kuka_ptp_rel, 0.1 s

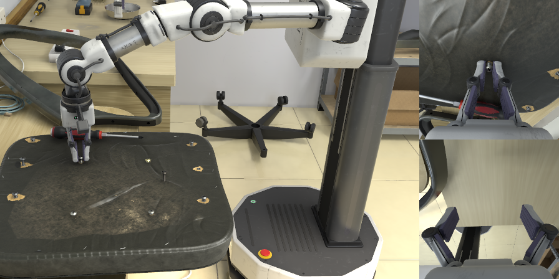R joints 127 0 67 0 -60 0, 680 -248 239, 0 0 -100, 0 -100 0, 96. L joints 100 17 34 -3 -65 88, 719 442 98, 0 0 -100, 97 23 0, 12. Torso joints 599. Camera 516 1561 767, -8 -87 -49, -100 6 5

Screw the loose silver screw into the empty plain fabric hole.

L: PTP_REL {A1 -0.02, A2 0.00, A3 -0.04, A4 0.02, A5 -0.03, A6 -12.86}
L: GRIP(7.9)
